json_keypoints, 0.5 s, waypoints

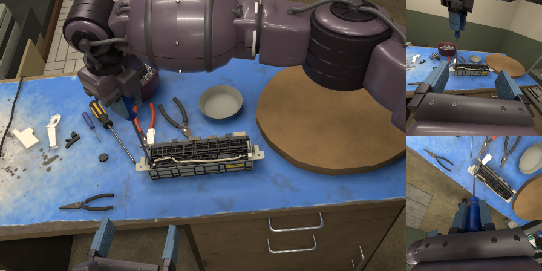R 790 -106 276, 0 0 -100, 5 -100 0, 23. L 610 37 234, 55 -84 -1, -84 -55 0, 94. Camera 329 103 801, 47 -37 -80, -73 -67 -11
{"right": {"points": [790.3, -105.7, 396.1, 789.4, -84.4, 276.1, 791.6, -127.0, 276.1]}, "left": {"points": [543.7, 137.4, 235.2, 562.0, 5.8, 234.3, 657.2, 68.3, 234.5]}}

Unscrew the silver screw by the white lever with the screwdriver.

{"right": {"points": [789.9, -110.9, 387.0, 792.4, -101.2, 267.0, 787.9, -120.7, 267.0]}, "left": {"points": [543.7, 137.5, 235.2, 561.8, 5.9, 234.4, 657.1, 68.3, 234.5]}}
